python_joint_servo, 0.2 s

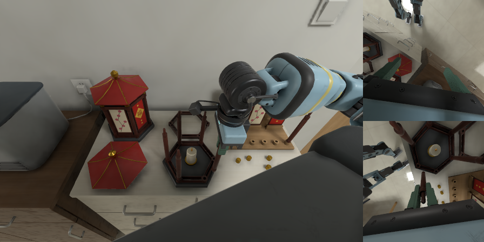R joints 90 60 -74 137 -90 98 8, 310 -239 197, 1 0 -100, 92 -38 1, 15. L joints 124 56 -75 132 -56 105 -97, 270 226 371, 0 0 -100, 0 100 0, 110. Torso joints 502. Base. Head -23 46. Camera 109 -31 578, 64 -27 -72, -39 -92 0
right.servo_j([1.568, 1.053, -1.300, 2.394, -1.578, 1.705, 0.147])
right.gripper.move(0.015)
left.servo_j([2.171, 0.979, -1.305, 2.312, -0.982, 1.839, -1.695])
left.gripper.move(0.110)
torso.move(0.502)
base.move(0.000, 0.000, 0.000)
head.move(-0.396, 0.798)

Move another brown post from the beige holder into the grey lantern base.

right.servo_j([1.565, 0.951, -1.328, 2.397, -1.606, 1.703, 0.250])
right.gripper.move(0.005)
left.servo_j([2.174, 0.977, -1.303, 2.313, -0.980, 1.839, -1.692])
head.move(-0.394, 0.797)
